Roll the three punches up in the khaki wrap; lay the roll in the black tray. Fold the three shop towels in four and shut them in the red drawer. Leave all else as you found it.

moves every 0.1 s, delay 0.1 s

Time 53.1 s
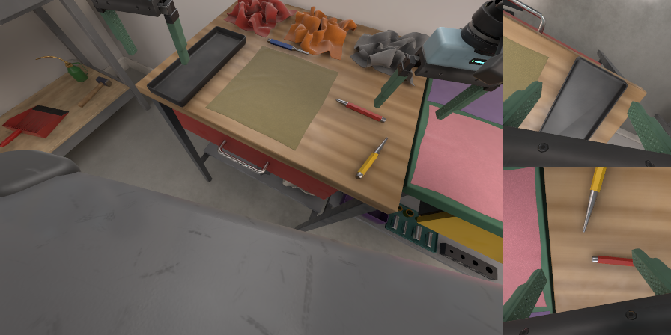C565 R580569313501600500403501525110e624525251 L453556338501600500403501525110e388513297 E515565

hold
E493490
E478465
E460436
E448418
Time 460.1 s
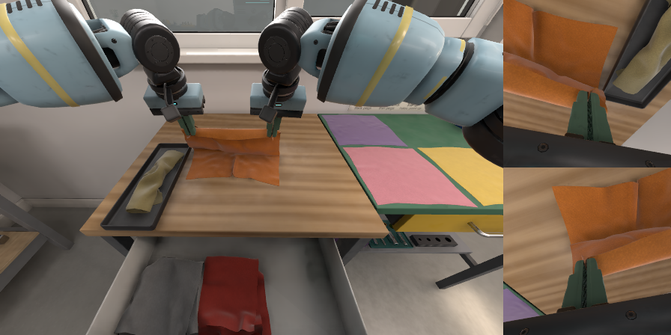C542 R514560352500594534400498506002e577519289 L461559354501594534400501500002e405517282 E500542

R503488522507499499500 L499488523507503502500
R502491522507499499500 L498491523507503502500
R502493521507499499500 L498494522507502502500
R502495522507500499500 L498496523507500501500e508498502
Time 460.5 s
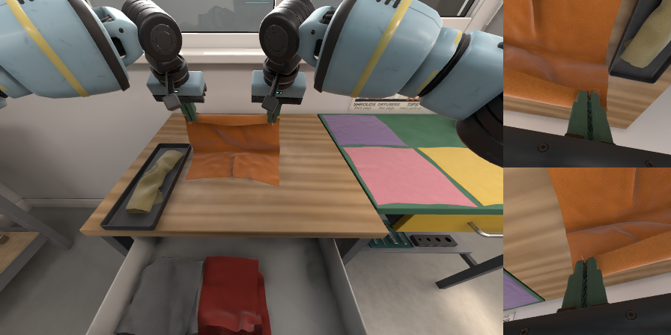C542 R514556361500590543400498503002e574518289 L461555364501590543400499504002e409517284 E500542

R503497523507501499500e492500501 L498497523507500500500
R503499524507501499500e492499500 L498498524507500500500
R503499523508500500500 L498499523507499501500
R503499519507500500500 L498500520507499501500
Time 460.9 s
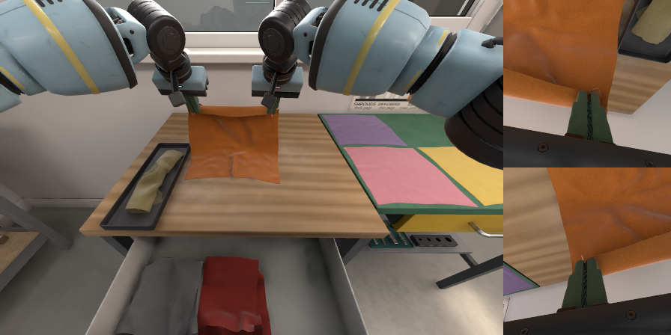C542 R514554371500585552400498503002e570518290 L461553374501586552400498504002e413517285 E500542

R503499515505501499500 L499500515505499500500
R502500509 L498500508503499500500
R502501503
hold
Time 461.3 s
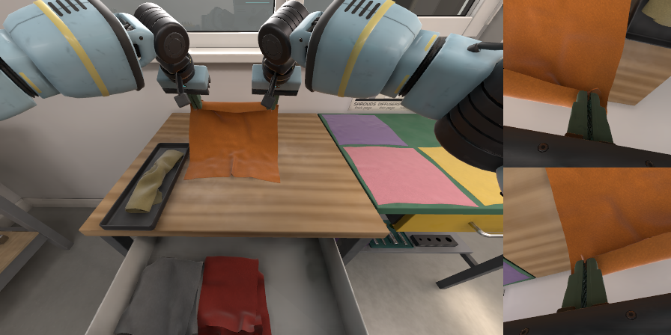C542 R514554375500583556400498503002e568519290 L461553378501583556400498504002e414518286 E500542

hold
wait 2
R501508501499500500500 L498508500499499500500
R500516503498500500500 L498516500497498500500
R499521504496500499500 L498520501496498500500
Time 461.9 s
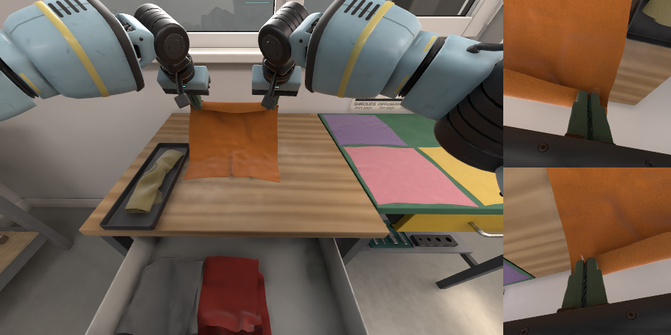C542 R514557375500584555400498503002e568521291 L461556378501584555400499503002e414519286 E500542

R499521502495500499500 L499521499496499500500
R500519497494500499500 L499519495494499500500
R500516492493500500500 L499516492492499500500
R500514487491500500500 L499514487491500500500
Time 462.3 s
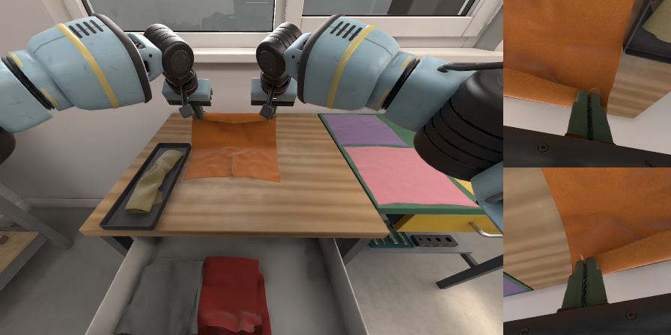C542 R514564375501587548400499502002e565524292 L461563377500587549400499502002e416523288 E500542

R501513483490500500500 L500514482490500500500e499501500
R500513481489500500500 L499513480489500500500
R500513480489500500500 L500513480488500500500
R500514481489500500500 L499514481488500500500
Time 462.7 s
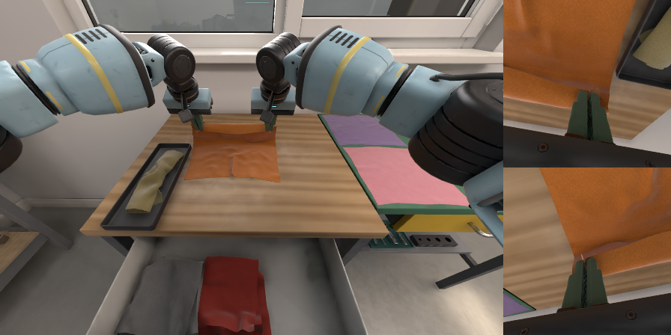C542 R514571367500594533400499502002e566527292 L461570368501595533400500503002e415525288 E500542

R500513482489500500500 L499513482489500500500
R500513482489500500500 L499512481490500501500
R500512481489500500500e499504501 L500512480489500501500
R500512480489500500500e499501501 L500512480489499500500
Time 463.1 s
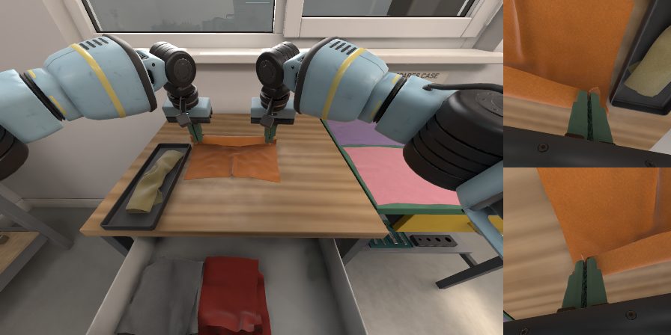C542 R514576359500598519400499502002e566529293 L461575361500598519400499503002e415527288 E500542

R500512480489500500500e500504501 L500512480488499500500
R500511478487500500500 L499511478487500500500e501504501
R500511475486500500500 L500511476487501500500e500504501
R500511478488500500500 L500510479488500500500e501504501
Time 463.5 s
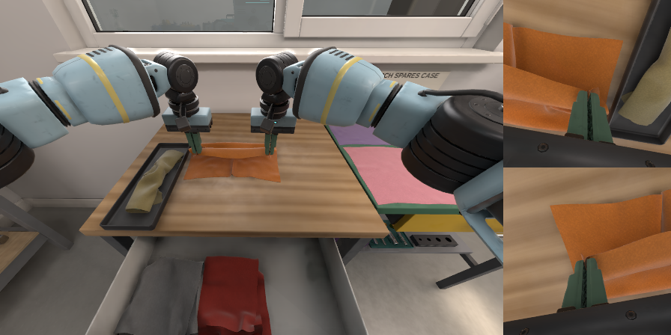C542 R514581350500600501400500502002e566531293 L461580351500600501400500502002e415528288 E500542

R500511483491500500500 L500511483491500500500
R500510492 L500511491
R500510498 L500510498
R500510502502500500500 L500509502502500500500
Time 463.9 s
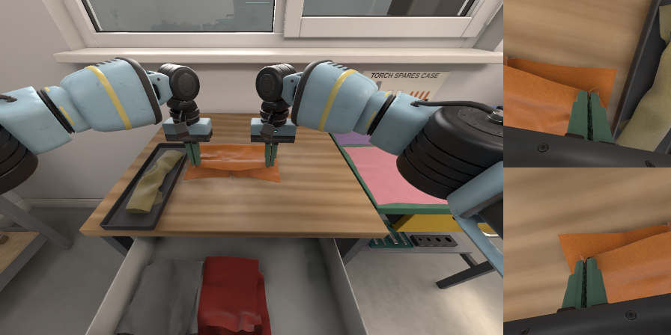C542 R514586344500600490400500502002e567534293 L461584346500600491400500503002e414531289 E500542

R500509503503500500500 L500509503503500500500
R500507503503500500500 L500507503503500501500
R500506503 L500506502
R500503501501500499500 L501503501501500500500
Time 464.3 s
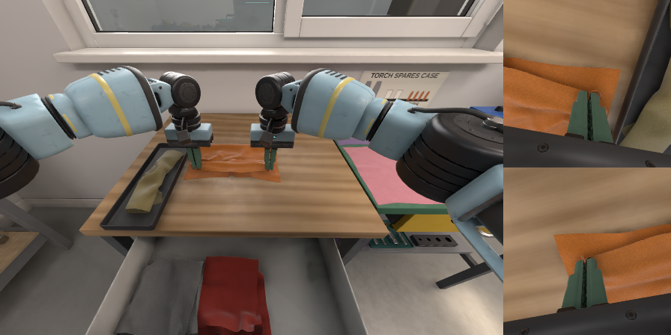C542 R514589345500600494400500503002e568536293 L461588347500600494400500503002e414532289 E500542

R500501500
hold
hold
R502500501500500501510 L498500500500500500510
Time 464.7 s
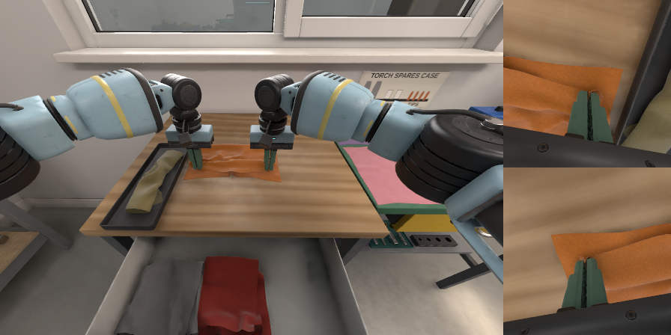C542 R514590345500600495400501502002e567536293 L461588347500600495400500502002e413532289 E500542

R504500501500500500519 L496500501500500500519
R506501501500500500500 L495501501
R506501501500500500507 L494501501500500500509
R505500500 L495500501
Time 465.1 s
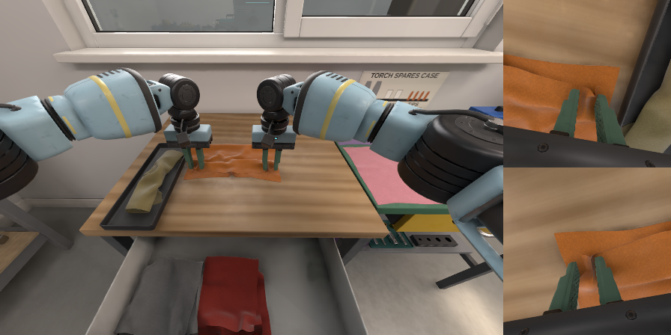C542 R516590346500600495400500503027e569536293 L459589347500600495400500502027e412533288 E500542

R504499500 L496499501
R502494500501500500500 L497496500501500500500
R501488500502500500500 L498491500
R500480499502500500500 L499485500502500500500
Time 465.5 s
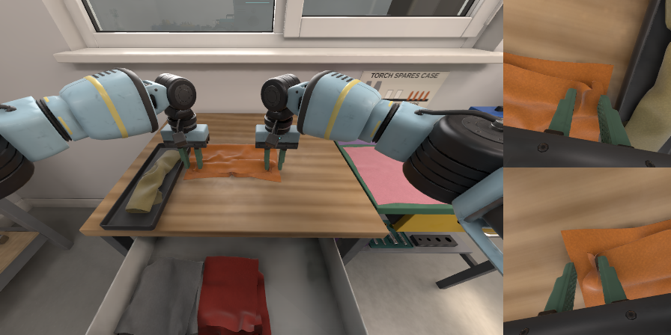C542 R517588346500600496400500502028e571535293 L458587347500600496400500502028e411532288 E500542

R500476498503500500500 L499481499503500500500
R500478498 L499480499503500500500e496488497
R498484497502500500500 L498481500502500500503e498487497
R491491497 L496484501
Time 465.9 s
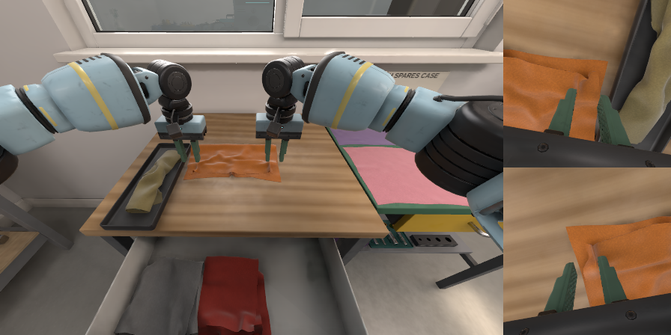C542 R517579345500600499400500503028e572530292 L457580347500600500400500502028e409527287 E500542

R483496496 L493486501500500500505
R472499495499499500500 L490488501
R463499494 L487487501
R461499493500499500500 L485488501
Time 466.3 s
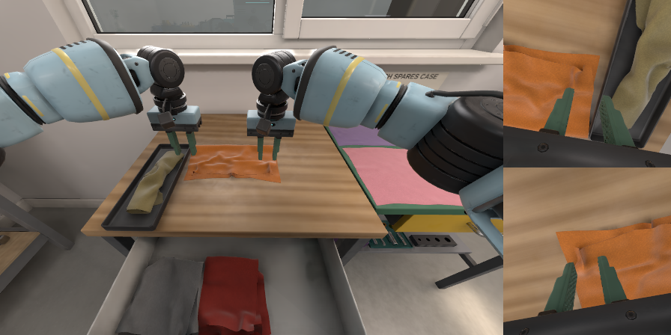C542 R507578343500600499400500502028e563531293 L454574348500600500400500502034e408525286 E500542

R464500493e468496499 L483489502500500500505
R469504494 L484490502
R474508495 L485491502e494494495
R479509496 L487492502
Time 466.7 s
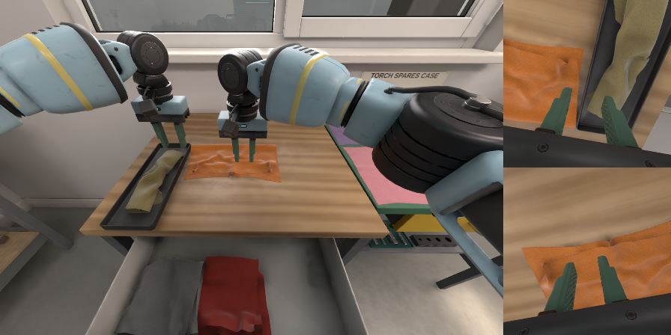C542 R493578340500600500400500501028e551530292 L447568348500600500400500503039e405523284 E500542

R484510497 L490494501
R491506498
R497503499 L499499500
hold
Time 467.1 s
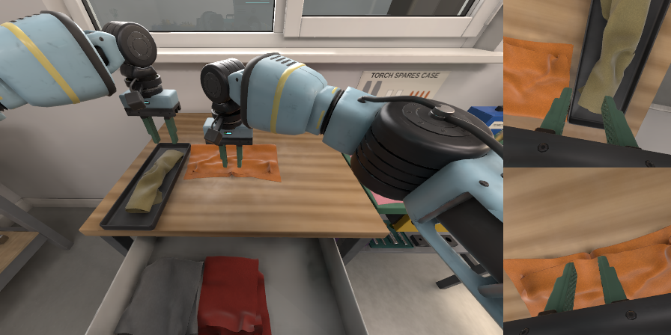C542 R487581339500600500400500501028e547531291 L443566349500600500400500503039e404522283 E500542

hold
R500505501
R499510501500499500503
R499514501
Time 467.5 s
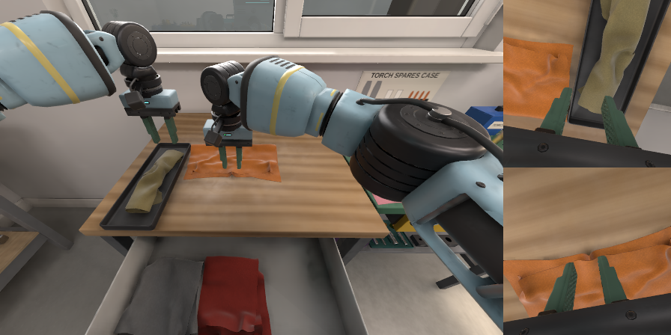C542 R487584339500600500400500500031e547532291 L443566349500600500400500503039e404522283 E500542

R499515502
R499514502
R499511501
R499506500
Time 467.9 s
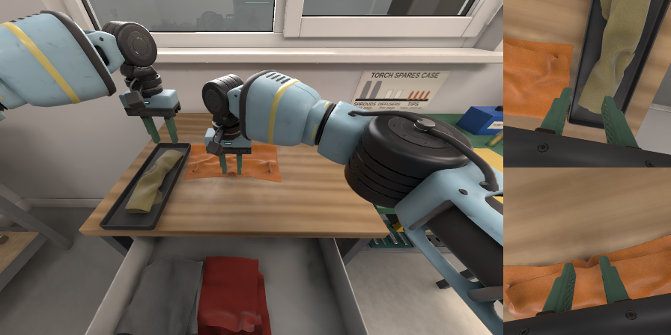C542 R486590340500600500400500500031e546536291 L443566349500600500400500503039e404522283 E500542

hold
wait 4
R500501500
hold
R500502500
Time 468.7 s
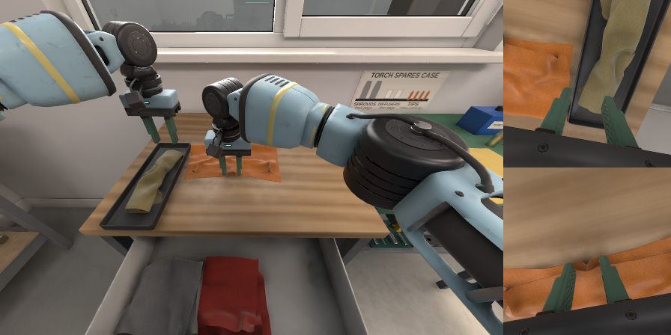C542 R486590340500600500400500500031e546536291 L443566349500600500400500503039e404522283 E500542

hold
R500503500
R500503501
R500503501
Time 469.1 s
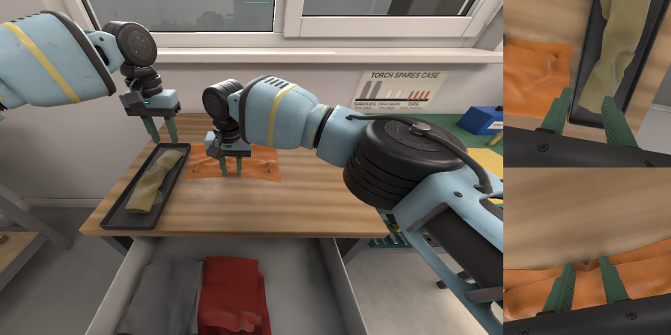C542 R486591340500600500400500500031e546537291 L443566349500600500400500503039e404522283 E500542

R500503500
hold
hold
R500502500500500500494
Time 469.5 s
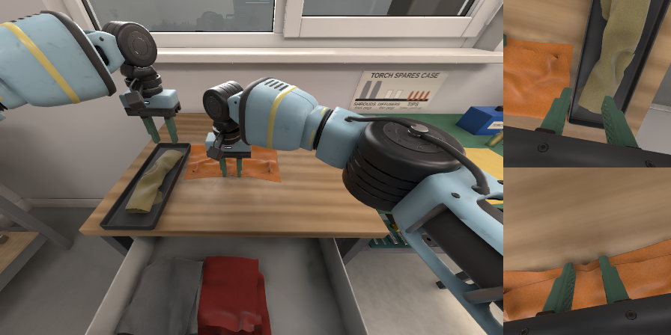C542 R486591340500600500400500500031e546537292 L443566349500600500400500503039e404522283 E500542

hold
hold
hold
R500502500500500500496
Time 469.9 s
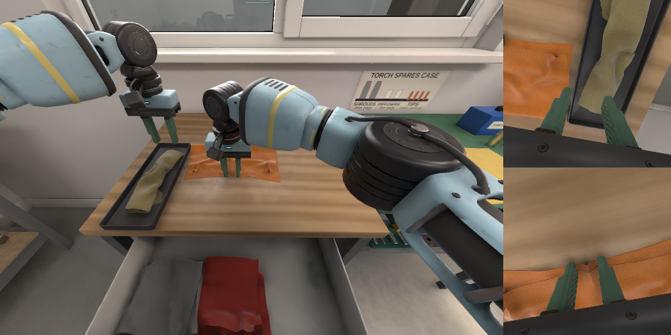C542 R486591340500600500400500500022e546537292 L443566349500600500400500503039e404522283 E500542

hold
hold
R500502500500500500494
hold
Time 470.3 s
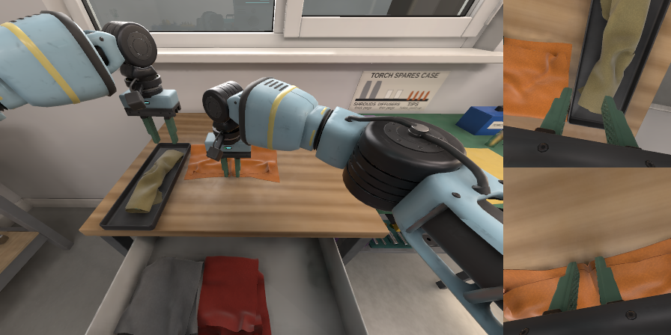C542 R486591340500600501400500500016e546537292 L443566349500600500400500503039e404522283 E500542

hold
R500502500499500500496
hold
hold
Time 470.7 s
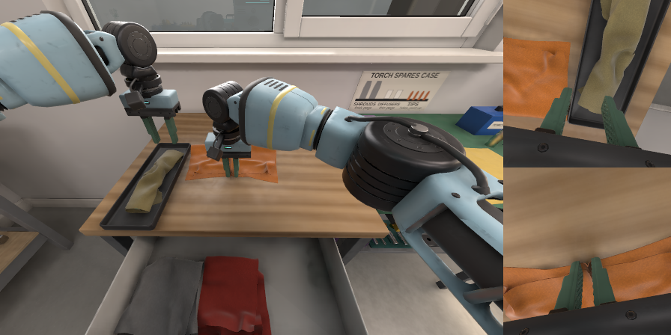C542 R486591340500600500400500500013e546537292 L443566349500600500400500503039e404522283 E500542

hold
R500502500500500500495
hold
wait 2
R500502500500500500497
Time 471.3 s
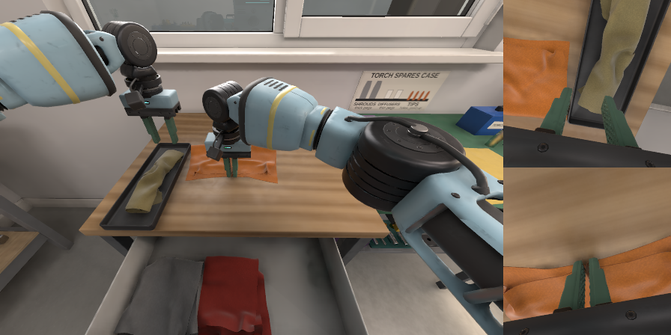C542 R486591340500600500400500500007e546537292 L443566349500600500400500503039e404522283 E500542

hold
hold
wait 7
R500500499502500500500
R501498497505500500500 L501500501500500500503
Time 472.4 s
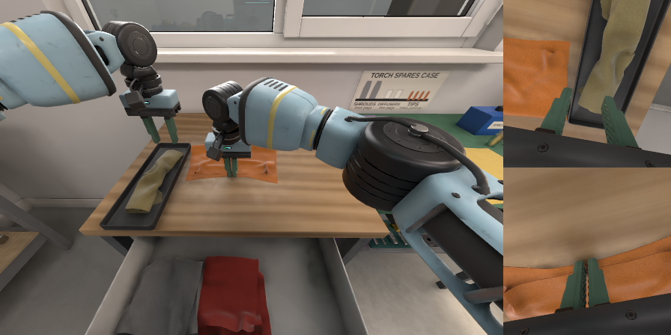C542 R486591340500600502400500501005e547537292 L443566349500600500400500503039e404522283 E500542

R501496496506500500500e515491501
R500495496507500500500 L501500501
R500496495508500500500 L501500501
R500498493508500501500 L502501501
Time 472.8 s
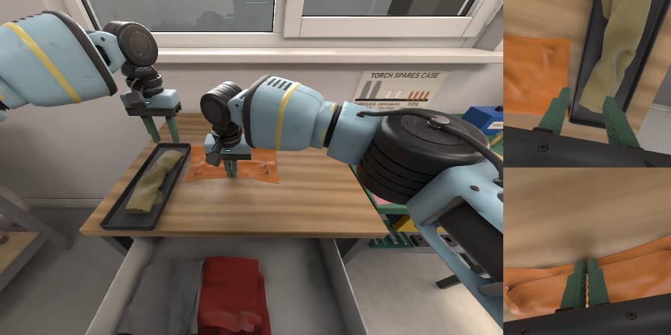C542 R486590338500599511400500501005e553534292 L444566349500600500400500503042e405522283 E500542

R500499491508500501500 L502500501
R500499490508500501500 L502500501
R500499489509500502500 L504500502
R500499488509500502500 L507501503
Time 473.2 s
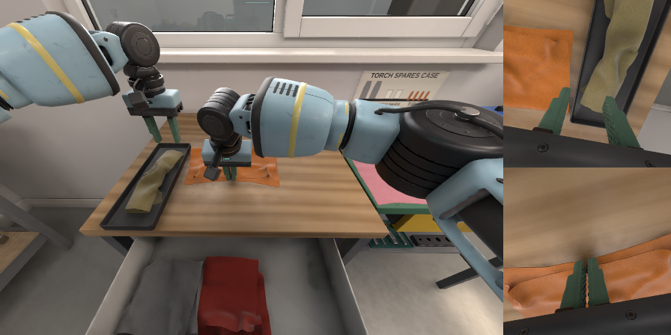C542 R486589334498597526400498501005e560531293 L445566350500600500400500502042e406522284 E500542

R500500487509500502500 L511502504
R500500488508501502500 L513503505500499500500
R500499489508501502500 L516503506
R500499490507500502500e507494499 L519504507
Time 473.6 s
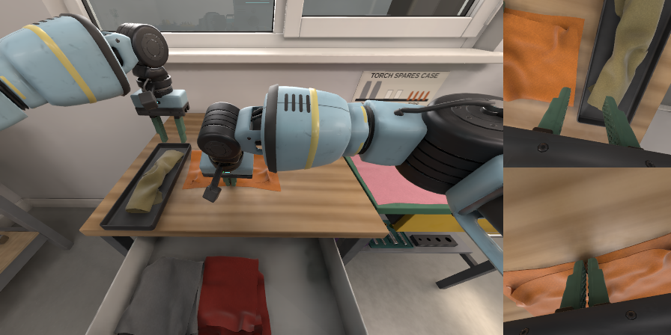C542 R486589329495592538400494501005e564530293 L451567352500600500400500502042e411523286 E500542

R500500490506500502500e505494499 L521504507
R500500492505501502500 L522504507500499500500
R500500494504500501500 L522505506
R500500497503500501500 L522506506
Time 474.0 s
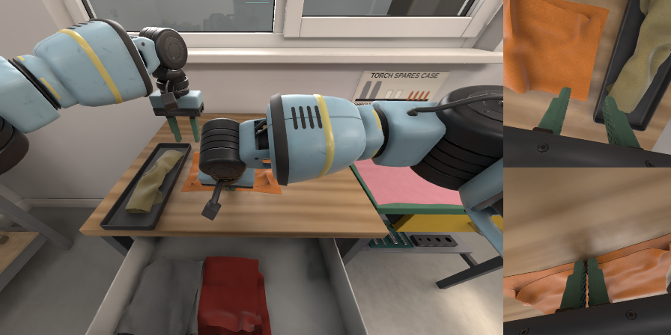C542 R486589325493589545400492501005e566528292 L459569355500600499400500501042e421524289 E500542

R500500498 L524506505501500500500
L526507504
L529509504
L531510504
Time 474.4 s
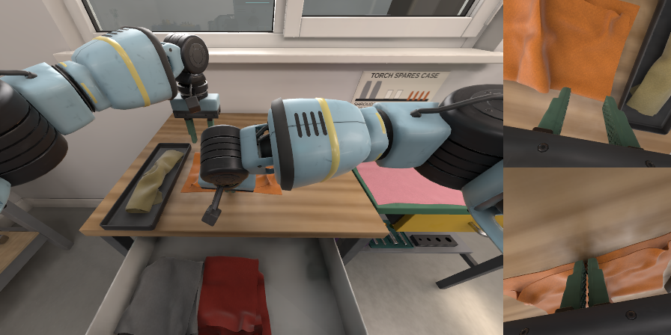C542 R486589324493588547400491501005e566528292 L470572357500600500400500501042e431526291 E500542

L531510504
L529509504
L524508503
L518506502
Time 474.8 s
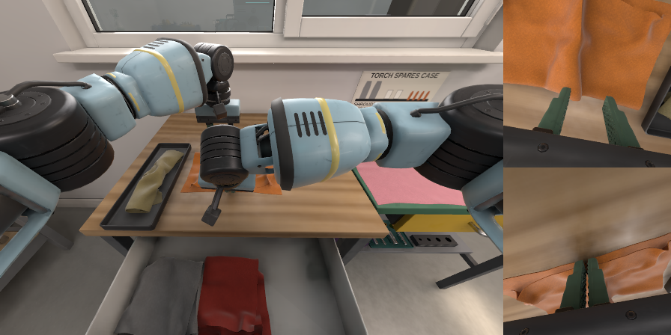C542 R486589324493588547400491501005e566528292 L483576358500600500400500501042e446530292 E500542

L510503501
hold
hold
hold
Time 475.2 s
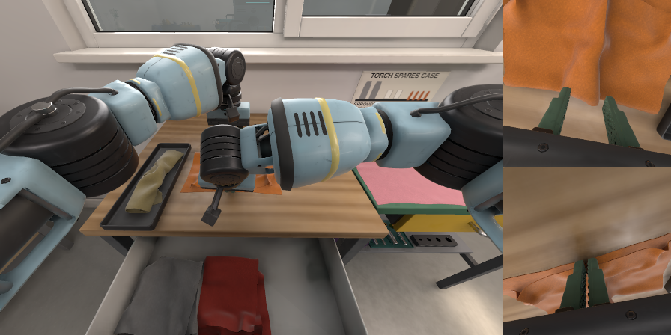C542 R486589324493588547400491501005e566528292 L486577359500600500400500501042e449530291 E500542

hold
L498505501501500500500
L496509502502500500500e490500502
L495512502502500500500e489500502
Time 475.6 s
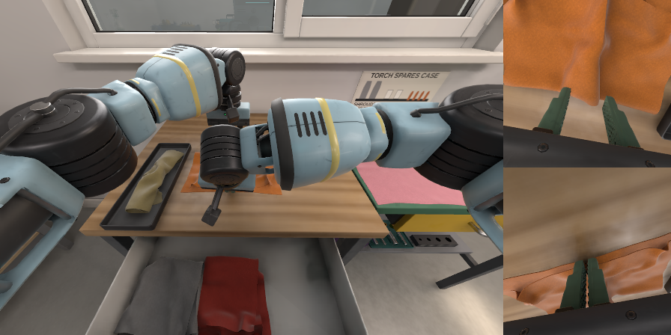C542 R486589324493588547400491501005e566528292 L486579359500600501400500501042e446531292 E500542

L497512502502500500500
L498514502502500500500
L499515501
L499513501501500500500
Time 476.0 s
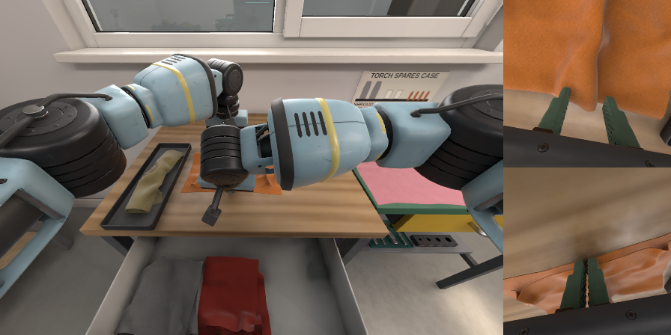C542 R486589324493588547400491501005e566528292 L485585360500600504400500501042e443533292 E500542

L499510501501500500500
hold
hold
L500500500
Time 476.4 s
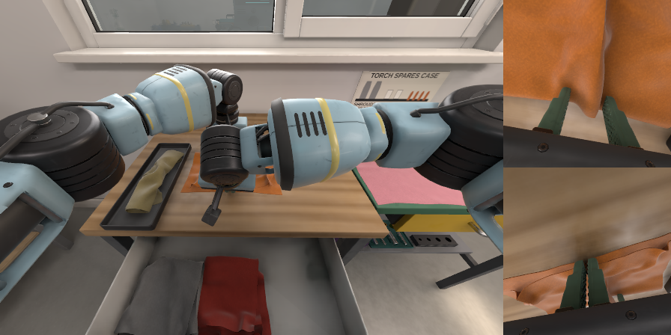C542 R486589324493588547400491501005e566528292 L484588360500600505400500501042e442534292 E500542

L500500500500500500497
hold
L500500500500500500489
L499500500
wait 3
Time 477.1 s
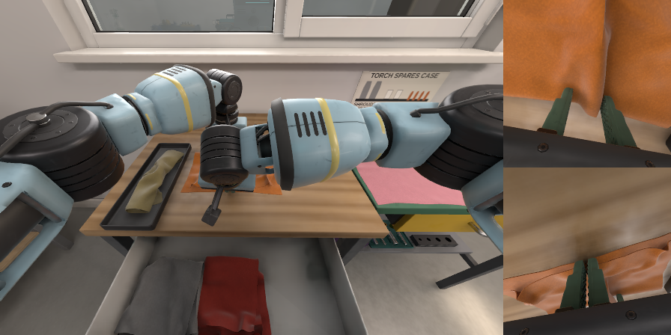C542 R486589324493588547400491501005e566528292 L484588360500600505400500501031e442534292 E500542

hold
L500500500500500500490
hold
hold
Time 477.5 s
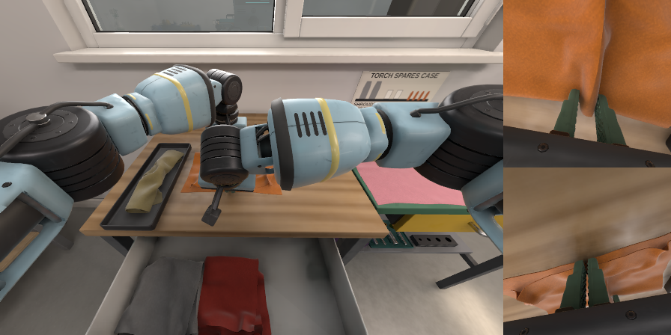C542 R486589324493588547400491501005e566528292 L484588360500600505400500501021e442534292 E500542

hold
L500500500500500500490
hold
L500500500500500500497
hold
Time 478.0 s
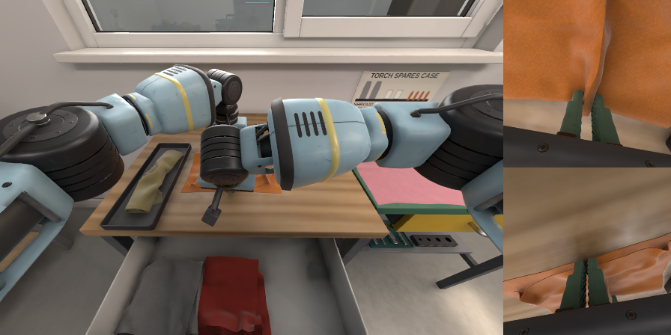C542 R486589324493588547400491501005e566528292 L484588360500600505400500501011e442534292 E500542

L499500500500500500494
hold
hold
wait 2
L500501500500500500490
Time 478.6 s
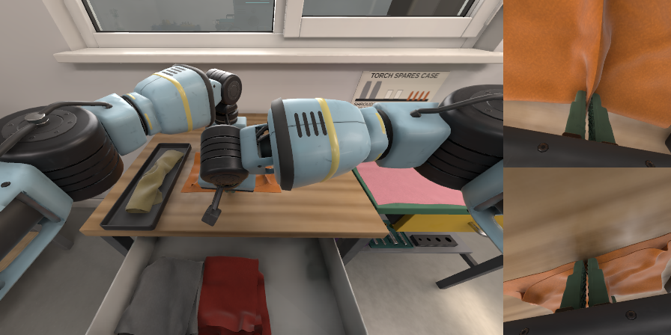C542 R486589324493588547400491501005e566528292 L484588360500600505400500501005e442534292 E500542

hold
hold
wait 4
R500496500500500499500 L500497500
R500492500499499498500 L500493500500499500500
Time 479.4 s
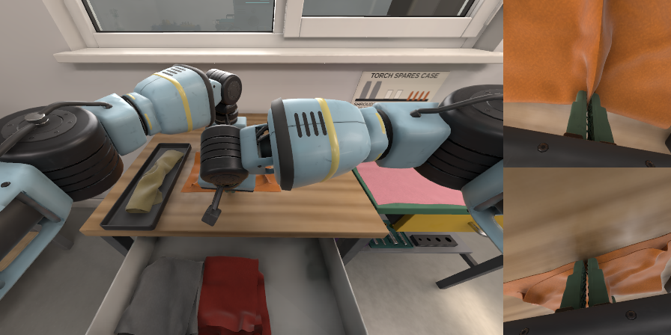C542 R486588324493588547400492501005e566528292 L484588360500600505400500501004e441534292 E500542

R500489499 L500490499
R500488499500499498500 L501488499500498500500
R500487499500498497500 L501486500
R500486500499498497500 L501485499500498500500
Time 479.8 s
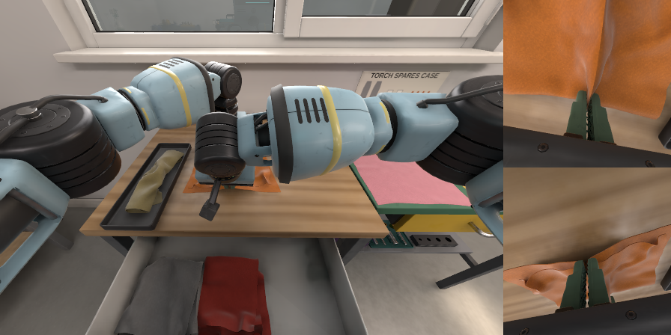C542 R486583324495589546400495498005e565525292 L484583360500600505400500498004e442531292 E500542

R500485500499498498500 L500485499500498500500
R500484499499498498500 L500486499500498500500
R500484499499499498500e497488497 L500485499500498500500
R500485499499499498500 L500485499
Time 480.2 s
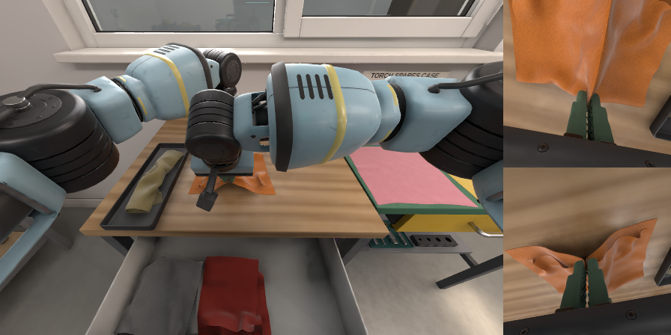C542 R486576324497589545400498496005e564521291 L484576359499600505400500495004e443528292 E500542

R501486499499498498500 L500486499500498500500
R501486499499498499500 L500486499500498500500
R501485499 L500485499500498500500
R501484498499499500500 L500485499
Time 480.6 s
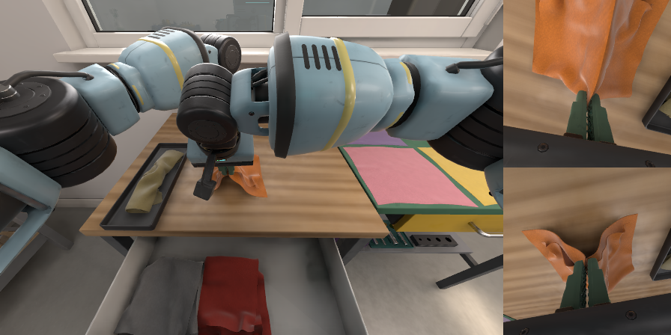C542 R487569323497590543400500494005e565517290 L484569359499600505400500492004e444525291 E500542

R501484499499498499500 L500484499499498500500
R501484499499498500500 L500484499
R501484498499498500500 L500484498499498500500
R502485498500498500500 L499485498
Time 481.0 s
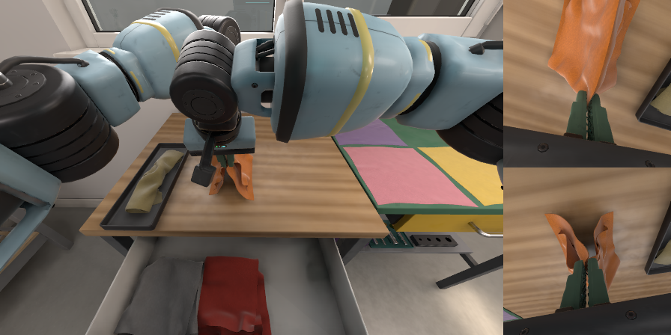C542 R487562323496591542400500491005e565515289 L484562358499600504401500490004e447522290 E500542

R502486498500498500500e504492497 L499486498499498500500
R503487499499498500500e503492497 L499487498499497500500
R503488499499497500500e505493497 L499488497499497500500
R503491499498497500500 L499490498499497500500
